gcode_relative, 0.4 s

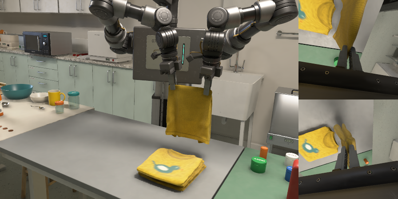R 337 59 1062, -17 16 -97, -93 30 21, 7. L 383 201 1062, -23 -3 -97, -93 30 21, 7. Base. Camera 1486 174 1318, -95 -18 -27, -20 98 3

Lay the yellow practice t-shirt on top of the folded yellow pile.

T1 G91 G1 X0.6 Y1.6 Z-13.2 A0.0 B0.0 C0.0 S6.0
T2 G91 G1 X-0.3 Y1.5 Z-13.2 A0.0 B0.0 C0.0 S7.4
